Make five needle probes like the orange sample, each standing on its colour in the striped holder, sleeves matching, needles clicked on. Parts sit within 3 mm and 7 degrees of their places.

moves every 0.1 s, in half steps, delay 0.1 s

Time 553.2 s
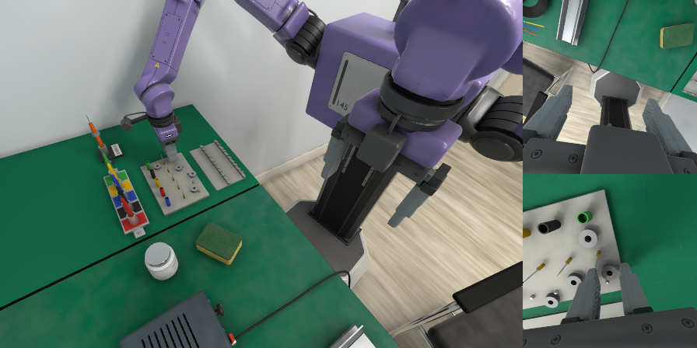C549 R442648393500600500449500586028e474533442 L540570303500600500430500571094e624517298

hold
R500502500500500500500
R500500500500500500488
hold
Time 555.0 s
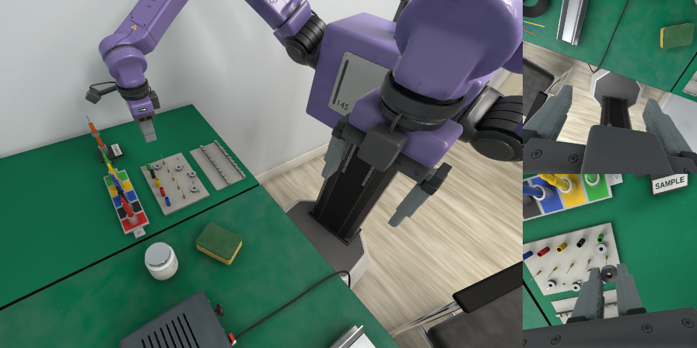C549 R427621384500600500446500584020e476529438 L540570303500600500430500571094e624517298

R391484429499494502500
R414500441499494502500
R438508457
R466510476
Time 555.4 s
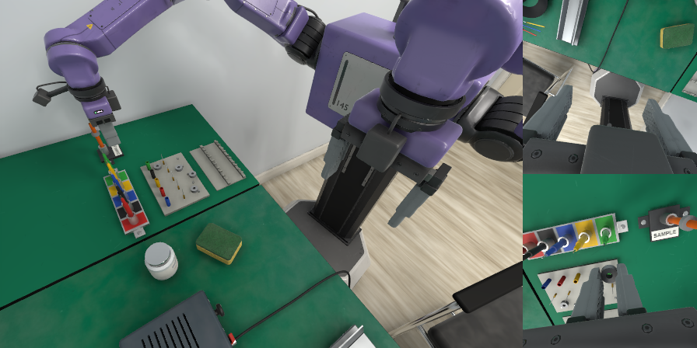C549 R412618374501600501444500583020e473536425 L540570303500600500430500571094e624517298

hold
hold
hold
hold
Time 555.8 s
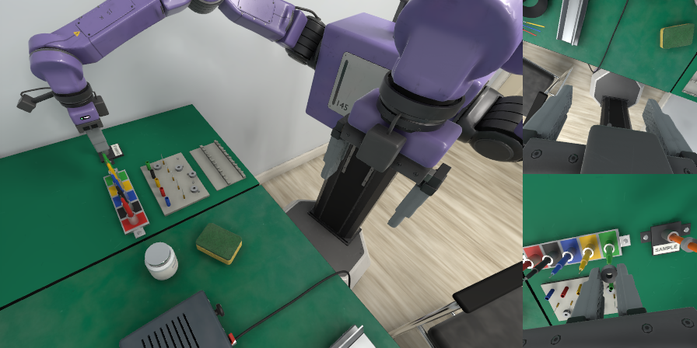C549 R408619371500600500443500582020e471541421 L540570303500600500430500571094e624517298

hold
R498508499
R498516499
R498524499
R500526500
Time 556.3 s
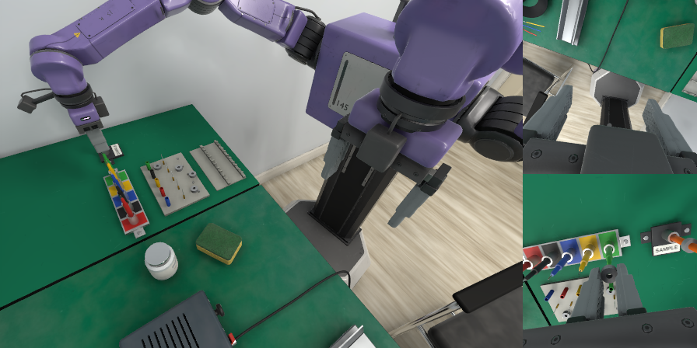C549 R408621371500600500443500582020e471542420 L540570303500600500430500571094e624517298

R499528502
R499528502
R500530500
R500528500
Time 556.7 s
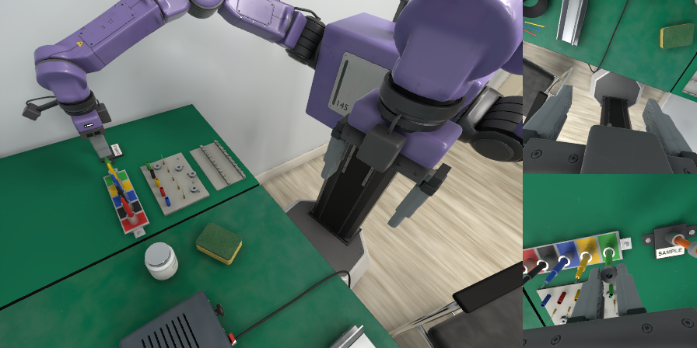C549 R408625371500600500443500582020e470544420 L540570303500600500430500571094e624517298

R500528500
R500524500
R500516500
hold
